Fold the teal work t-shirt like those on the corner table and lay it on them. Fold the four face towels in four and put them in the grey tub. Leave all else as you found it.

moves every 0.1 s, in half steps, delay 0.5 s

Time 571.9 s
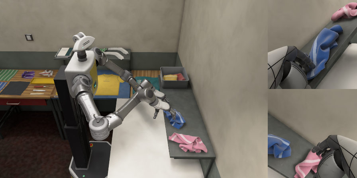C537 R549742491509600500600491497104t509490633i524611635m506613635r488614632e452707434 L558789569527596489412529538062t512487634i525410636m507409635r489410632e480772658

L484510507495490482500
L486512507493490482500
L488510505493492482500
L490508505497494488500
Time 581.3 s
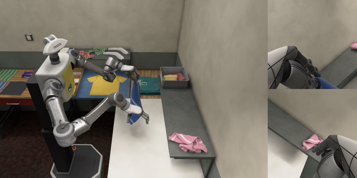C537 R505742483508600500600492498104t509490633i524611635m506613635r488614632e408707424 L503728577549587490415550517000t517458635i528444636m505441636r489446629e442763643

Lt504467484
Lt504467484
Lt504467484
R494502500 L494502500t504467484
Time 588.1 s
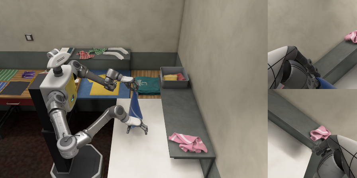C537 R504768482509600500600491498104t509490633i524611635m506613635r488614632e407733424 L502753577549587490415550518000t517458635i528444636m505441636r489446629e442789643

Lt504467484
Lt504467484
Lt504467484
Lt504467484
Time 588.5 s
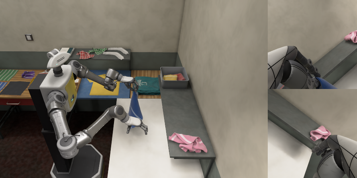C537 R504768482509600500600491498104t509490633i524611635m506613635r488614632e407733424 L502753577549587490415550518000t517458635i528444636m505441636r489446629e442789643

Lt504467484
Lt504467484
Lt504467484
Lt504467484
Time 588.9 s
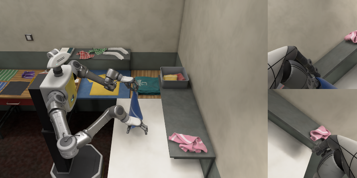C537 R504768482509600500600491498104t509490633i524611635m506613635r488614632e407733424 L502753577549587490415550518000t517458635i528444636m505441636r489446629e442789643

Lt504467484
Lt504467484
Lt504467484
Lt504467484
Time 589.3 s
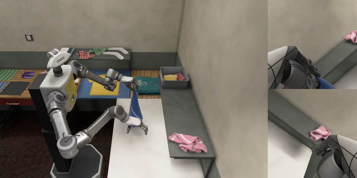C537 R504768482509600500600491498104t509490633i524611635m506613635r488614632e407733424 L501753577549587490415550518000t517458635i528444636m505441636r489446629e442789643

Lt504467484
Lt504467484
Lt504467484
Lt504467484
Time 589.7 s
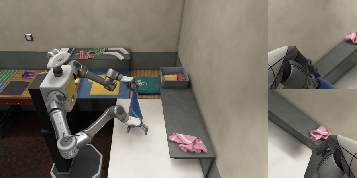C537 R504768482509600500600491498104t509490633i524611635m506613635r488614632e407733424 L501753577549587490415550518000t517458635i528444636m505441636r489446629e442789643

Lt504467484
Lt504467484
Lt504467484
Lt504467484
Lt504467484
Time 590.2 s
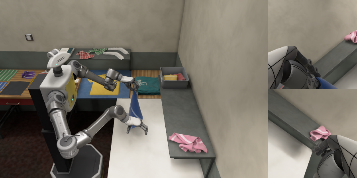C537 R504768482509600500600491498104t509490633i524611635m506613635r488614632e407733424 L501753577549587490415550518000t517458635i528444636m505441636r489446629e442789643

Lt504467484
Lt504467484
Lt504467484
Lt504467484
Lt504467484
Lt504467484
Lt504467484
R499500508500498500500t501504501i500499500m500497500r500497500 L496498504500504500500t504467484
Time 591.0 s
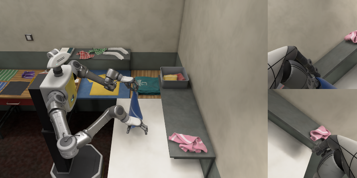C537 R504768482509600500600491498104t509490633i524611635m506613635r488614632e407733424 L502753577549587490415550518000t517458635i528444636m505441636r489446629e442789643

R500506524500490502500t501507501i500496500m500494500r500493500 L494498506502512504500t504467484
R503512536498484504500t501509500i500494499m500491500r500491500 L493500509502520506500t504467484
R505514542498482504500t502509500i501495499m500490500r500490500 L493500509502524506500t504467484
R505512542498480504500t502510500i501496498m500490500r500490500 L491502509502526506500t504467484
R503514540498480504500t502510500i500495499m500490500r500489500 L491500509502524506500t504467484
R501514540500482504500t502510500i500492500m500489500r500489500 L491500509503524508500t504467484
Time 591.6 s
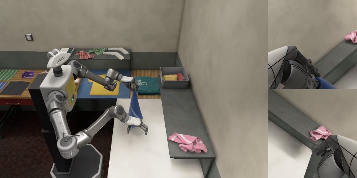C537 R504768483509600501600491499103t509491633i524609636m506612635r488613632e407733424 L501753577549587489415550518000t517458635i528444636m505441636r489446629e442789643

R503514540500482504500t501504500i500491500m500495500r500495500 L490500507503524508500t504467484
R503514540498482504500t501503500i500495500m500495500r500496500 L491500509502524506500t504467484
R503514542498482504500t501503500i500495500m500496500r500497500 L493500509502524506500t504467484
R503512542500482504500t500502500i500499500m500499500 L493500509502524506500t504467484
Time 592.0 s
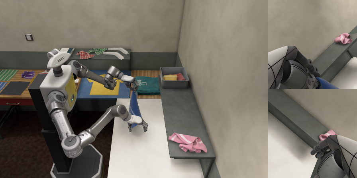C537 R505772491505600500599495512080t511503634i525600636m506600635r489600632e412736427 L500754578543589484418546534000t517458635i528444636m505441636r489446629e441788648

R505512542501484508500t500510500i500493500m500497500 L490498507502524506500t504467484
R505512542501486512500t500501500i500498500m500499500 L490500507504524506500t504467484
R505512542499488514500t500505500i500497500m500497500 L492500507504524504500t504467484
R505512542499488514500t499496500i500501500m500501500 L490500507504524502500t504467484
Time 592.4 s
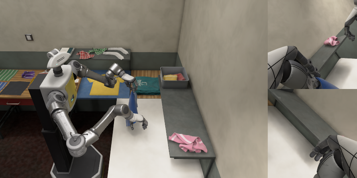C537 R506775499502600500597498526062t512512634i525591635m506590635r489590632e418738430 L498755579535591479423541549000t517458635i528444636m505441636r489446629e441787654

R505512542501486512500m500501500 L490500507506524498500t504467484
R503510542501486512500m500501500 L490500507506524496500t504467484
R503510542499488512500t500499500 L488500507506522496500t504467484
R505512542499488514500 L488500507506522496500t504467484
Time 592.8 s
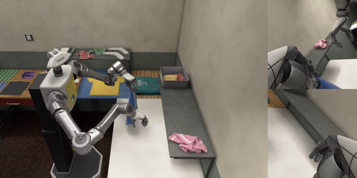C537 R508779507495600500592504538051t513518634i525586635m506586635r489588632e424740435 L497755580527593477431536563000t517458634i528444636m505442636r489446629e441784659

R505512542501486514500 L488500505508524495500t504467484
R505512540501486514500 L490500505508524495500t504467484
R505512540499488512500 L490500505506524494500t504467484
R505512540501490512500 L488500505506524496500t504467484
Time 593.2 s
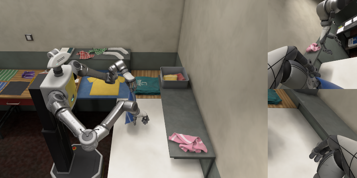C537 R509782516485599499587514547055t513515634i525587635m506587635r489588632e432741442 L495756581524594476445533576000t517457634i528444636m505442635r489446629e441782663

R503510536505490512500 L488500505508524495500t504468484
R500506528509492509500 L490500505508524495500t504468484
R499504520515498507500 L490500503506524496500t504468484
R499504516517500507500 L488498503506522496500t504468484
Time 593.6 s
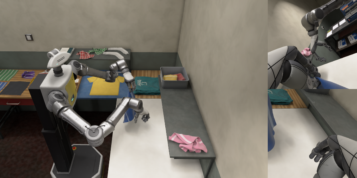C537 R510785525474597497580523555055t513515634i525587635m506587635r489588632e440742451 L493756582523595477460531586000t517457634i528444636m505442635r489446629e441779666

R499504514519500507500 L488498503508522493500t504468484e506492500
R499502516519500509500 L490500505508524493500t504468484
R499502516517500509500 L490502505508524495500t504468484
R499502518517500507500e505510512 L490500505508522495500t504468484
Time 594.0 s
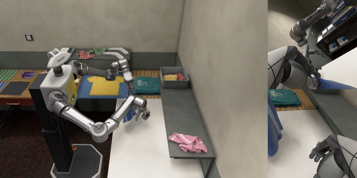C537 R511787533466594498573528562055t513515634i525587635m506587635r489588632e445744458 L492757583523595478477527594000t517457634i529444636m505442635r489446629e441777669

R499504518519500507500 L488500505508522493500t504468484i492519491
R499502516519500509500 L486500503510522493500t504468484
R499502516517500509500 L488500501510522493500t504468484
R499504514517500507500 L488498501510522493500t504468484
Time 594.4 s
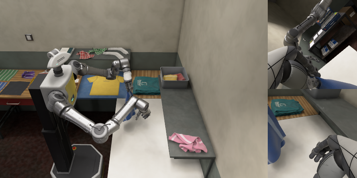C537 R511788536461591510572524566055t513515634i525587635m506587635r489588632e445747459 L490757584524595479495523597000t517457634i529444636m505442635r489446629e442774670

R497504516519500507500 L488500503510522493500t504468484
R497502516519500509500 L488500503509522491500t504468484
R499504516517500509500 L488500503509522491500t504468485
R499504518517500507500 L488500503509522491500t504468485
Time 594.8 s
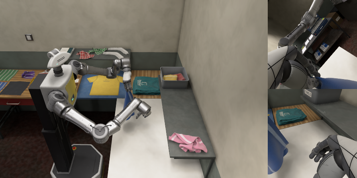C537 R512789541455587522570519569055t513515634i525587635m506587635r489588632e445750461 L488758585525595480513517598000t517457634i528443636m505443635r489446629e443771671

R499504518517500507500 L488498503509520491500t504468485
R499502516519500509500 L486498503510520493500t504468485
R497504516519500509500 L488500503510522493500t504468485
R497506516517500507500 L488500503512522493500t504468484
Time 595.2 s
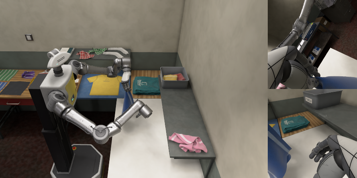C537 R512790545450580533569514571055t513515634i525587635m506587635r489588632e445754463 L486758585528595483530509595000t517457634i528443636m505443635r489446629e445768670

R499504518517500507500 L488500503511522491500t504468484
R499504518517500509500 L486500503509522491500t504468484e508476503
R499504518517500509500 L488500503509522491500t504468484e507468512
R497504516515500507500 L490500503508518493500t504468484e506474506
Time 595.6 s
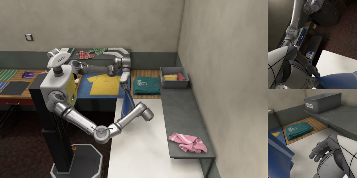C537 R512791549445572542568509573055t513515634i525587635m506587635r489588632e446759466 L484758586531594484544500590000t517456634i528443636m505443635r489446629e446765670

R497500508508500503500 Lt504468484
L494498498t504468484
Lt504468484
Lt504468484
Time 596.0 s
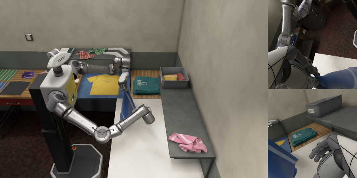C537 R512792553441563551568503574055t513515634i525587635m506587635r489588632e446764470 L482759586535593486558490581000t517456634i528443636m505443635r489446629e448761671

Lt504468484
Lt504468484
L498494500t504468484
L496492500t504468484
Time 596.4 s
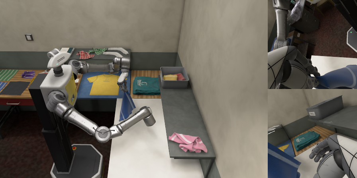C537 R512792555439557555567500574055t513515634i525587635m506587635r489588632e446766472 L481759587536592486564486575000t517456634i528443636m505443635r489446629e448758672

Lt504468484
Lt504468484
Lt504468484
L498498500502502500500t504468484
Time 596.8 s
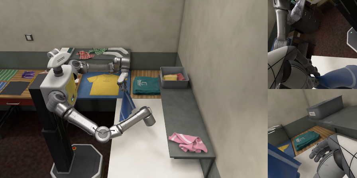C537 R512792555439557555567500574055t513515634i525587635m506587635r489588632e446766472 L481759587536592486564486575000t517456634i528443636m505443635r489446629e448758672

Lt504468484
L498498498500500500500t504468484
Lt504468484
Lt504468484
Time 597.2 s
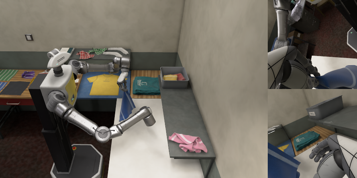C537 R512792555439557555567500574055t513515634i525587635m506587635r489588632e446766472 L481759587536592486564486575000t517456634i528443636m505443635r489446629e449758672

Lt504468484
Lt504468484
Lt504468484
Lt504468484
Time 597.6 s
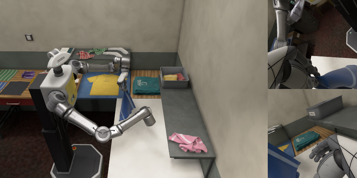C537 R512792555439557555567500574055t513515634i525587635m506587635r489588632e446766472 L481759587536592487565486575000t517456634i528443636m505443635r489446629e449757671

Lt504468484
Lt504468484
Lt504468484
Lt504468484
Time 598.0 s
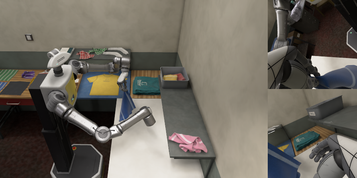C537 R512792555439557555567500574055t513515634i525587635m506587635r489588632e446766472 L481759586536592487565486575000t517456634i528443636m505443635r489446629e449757671

Lt504468484
Lt504468484
Lt504468484
Lt504468484
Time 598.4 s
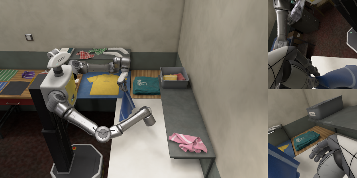C537 R512792555439557555567500574055t513515634i525587635m506587635r489588632e446766472 L481759586536592487565486575000t517456634i528443636m505443635r489446629e449757671

Lt504468484
Lt504468484
Lt504468484
Lt504468484
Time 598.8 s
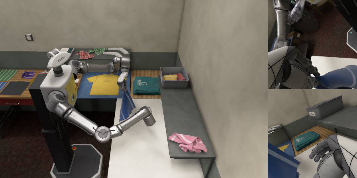C537 R512792555439557555567500574055t513515634i525587635m506587635r489588632e446766472 L481759586536592487565486575000t517456634i528443636m505443635r489446629e449757671

Lt504468484
Lt504468484
Lt504468484
Lt504468484
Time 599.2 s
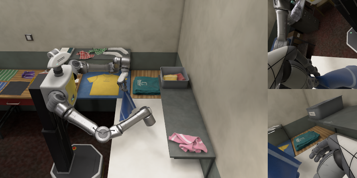C537 R512792555439557555567500574055t513515634i525587635m506587635r489588632e446766472 L481759586536592487565486575000t517456634i528443636m505443635r489446629e449757671

Lt504468484
Lt504468484
Lt504468484
Lt504468484
Lt504468484
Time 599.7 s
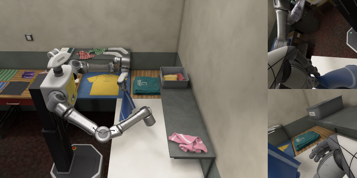C537 R512792555439557555567500574055t513515634i525587635m506587635r489588632e446766472 L481759586536592487565486575000t517456634i528443636m505443635r489446629e449757671

Lt504468484
Lt504468484
Lt504468484
Lt504468484
Lt504468484
Lt504468484
Lt504468484
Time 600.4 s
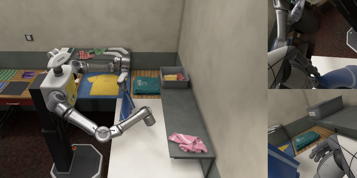C537 R512792555439557555567500574055t513515634i525587635m506587635r489588632e446766472 L481759586536592487565486575000t517456634i528443636m505443635r489446629e449757671

Lt504468484
Lt504468484
R496498500 L496498500t504468484
L494498498t504468484
